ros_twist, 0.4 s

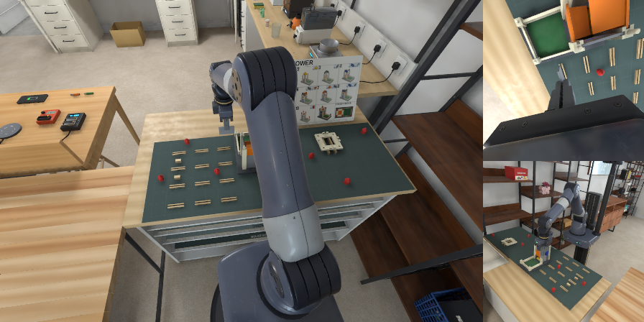R 621 54 160, 0 0 -100, -99 11 0, 3. Base. Camera 14 137 747, 58 -14 -80, -23 -97 0

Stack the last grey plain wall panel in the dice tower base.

twist: {linear: {x: -0.077, y: -0.131, z: 0.147}, angular: {x: 0.00, y: -0.01, z: -0.01}}
gripper: {position: 0.000}
cmd_vel: {linear: {x: 0.000, y: 0.000}, angular: {z: 0.000}}
